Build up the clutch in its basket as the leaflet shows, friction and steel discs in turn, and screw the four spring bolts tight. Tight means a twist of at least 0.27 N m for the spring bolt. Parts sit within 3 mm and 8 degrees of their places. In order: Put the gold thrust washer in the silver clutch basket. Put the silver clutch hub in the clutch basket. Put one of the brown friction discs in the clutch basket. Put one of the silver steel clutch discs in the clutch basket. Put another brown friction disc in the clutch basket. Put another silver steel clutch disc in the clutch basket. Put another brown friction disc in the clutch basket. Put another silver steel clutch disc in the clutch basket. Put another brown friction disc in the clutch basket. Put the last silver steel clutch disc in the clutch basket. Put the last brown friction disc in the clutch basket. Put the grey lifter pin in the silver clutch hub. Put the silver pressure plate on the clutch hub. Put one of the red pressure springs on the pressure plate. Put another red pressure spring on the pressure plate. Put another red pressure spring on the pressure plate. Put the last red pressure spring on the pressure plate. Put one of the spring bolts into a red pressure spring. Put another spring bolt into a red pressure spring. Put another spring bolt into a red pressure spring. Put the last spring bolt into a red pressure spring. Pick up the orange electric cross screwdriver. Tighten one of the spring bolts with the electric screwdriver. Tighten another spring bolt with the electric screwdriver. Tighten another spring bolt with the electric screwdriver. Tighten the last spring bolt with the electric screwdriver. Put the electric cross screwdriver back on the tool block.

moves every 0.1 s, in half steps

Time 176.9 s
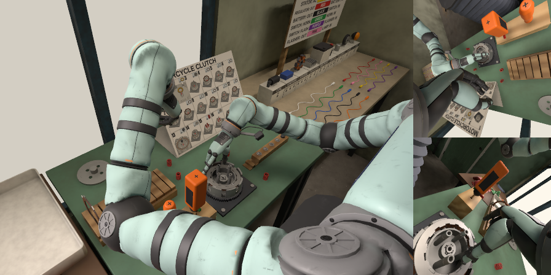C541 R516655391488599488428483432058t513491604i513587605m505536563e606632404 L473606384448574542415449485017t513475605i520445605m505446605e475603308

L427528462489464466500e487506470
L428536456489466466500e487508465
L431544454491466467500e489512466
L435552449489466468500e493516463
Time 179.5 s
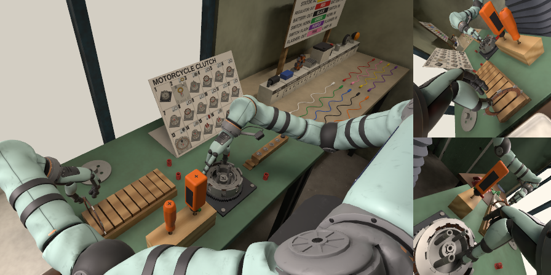C541 R517656391488599488428483432058t513491604i513587605m505536563e607632404 L434644351500600500428500431017t513475605i520445605m505446605e471607291

R504524499
R500532500
R497534500
R495522504
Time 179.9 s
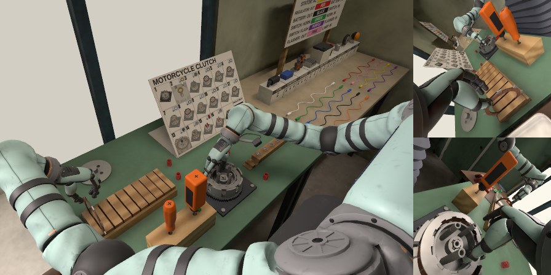C541 R516663391488599488428483432058t513491604i513587605m505536563e607633402 L434644351500600500428500431017t513475605i520445605m505446605e471607291

R493508510
R496500511
R498496511
R500496513
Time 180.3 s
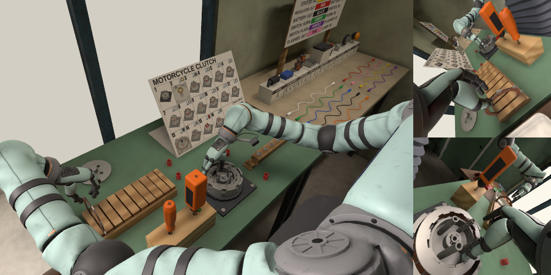C541 R515664393488599488428483432056t517493604i513587605m505536563e605633402 L434644351500600500428500431017t513475605i520445605m505446605e471607291

R498496511t496498499
R498490511501498502500t494497499
R500482510t492496499
R502478503t496497499
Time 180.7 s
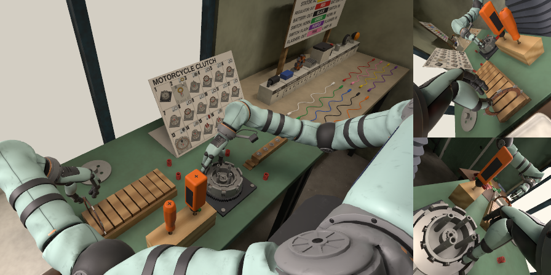C541 R514662395488599488429483432058t512491604i513587605m505536563e605631404 L434644351500600500428500431017t513475605i520445605m505446605e471607291

R503476500t500499500
R503480498t501500500
R503488498
R502494499 L503496498
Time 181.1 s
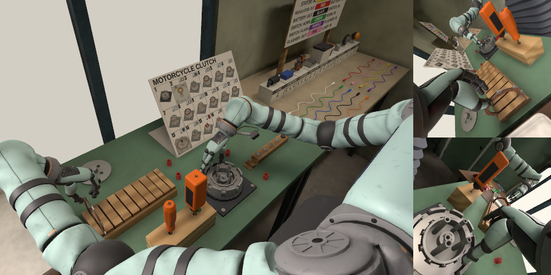C541 R514659395488599488429483432058t512491604i513587605m505536563e605630405 L434644351500600500428500431017t513475605i520445605m505446605e471607291

hold
R502496499
hold
L504498499
L503506500
L504516502
